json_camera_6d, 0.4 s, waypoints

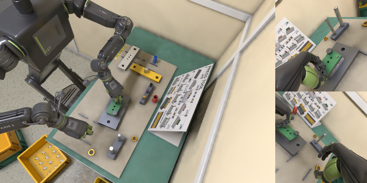R -257 181 798, -7 46 88, 97 22 -4, 37, tips 15 20 125, 24 73 126, 6 72 125, -10 40 66, -21 39 60. L -134 38 964, -7 46 89, -73 -63 27, 17, tips 16 -30 124, 24 -61 125, 6 -63 125, -10 -43 56, -22 -42 51. Base. Camera 972, 7 -46 -88
{"right": {"position": [-0.257, 0.181, 0.798], "rotation": [0.214, -0.858, 0.466, 0.974, 0.223, -0.037], "gripper": 0.037, "thumb": [0.015, 0.020, 0.125], "index": [0.024, 0.073, 0.126], "middle": [0.006, 0.072, 0.125], "ring": [-0.010, 0.040, 0.066], "little": [-0.021, 0.039, 0.060]}, "left": {"position": [-0.134, 0.038, 0.964], "rotation": [-0.682, 0.626, -0.378, -0.728, -0.629, 0.272], "gripper": 0.017, "thumb": [0.016, -0.030, 0.124], "index": [0.024, -0.061, 0.125], "middle": [0.006, -0.063, 0.125], "ring": [-0.010, -0.043, 0.056], "little": [-0.022, -0.042, 0.051]}, "base": [0.000, 0.000, 0.000]}

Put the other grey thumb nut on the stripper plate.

{"right": {"position": [-0.257, 0.182, 0.798], "rotation": [0.214, -0.858, 0.467, 0.974, 0.223, -0.036], "gripper": 0.037, "thumb": [0.015, 0.020, 0.125], "index": [0.024, 0.074, 0.126], "middle": [0.006, 0.073, 0.125], "ring": [-0.010, 0.040, 0.066], "little": [-0.021, 0.039, 0.060]}, "left": {"position": [-0.135, 0.039, 0.967], "rotation": [-0.936, 0.277, -0.218, -0.346, -0.841, 0.417], "gripper": 0.003, "thumb": [0.016, -0.043, 0.120], "index": [0.023, -0.055, 0.123], "middle": [0.006, -0.057, 0.123], "ring": [-0.010, -0.043, 0.056], "little": [-0.021, -0.041, 0.052]}, "base": [0.000, 0.000, 0.000]}
